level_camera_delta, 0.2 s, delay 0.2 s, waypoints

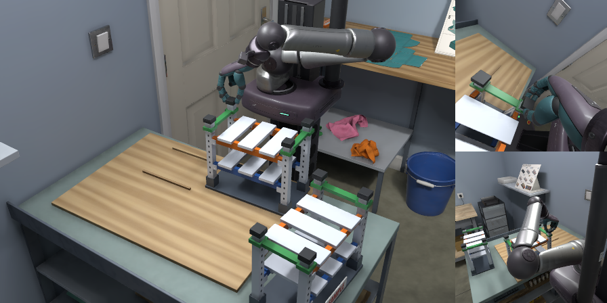R -4 703 1354, -3 100 -6, -85 0 53, 23, tips 15 28 124, 24 66 126, 6 65 125, -10 43 56, -22 42 51. Base. Camera 969, -1 55 83, 100 2 0

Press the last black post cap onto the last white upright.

R500506501501499501485t503523493i498490497m500489496r500500500l501499501 B500501500
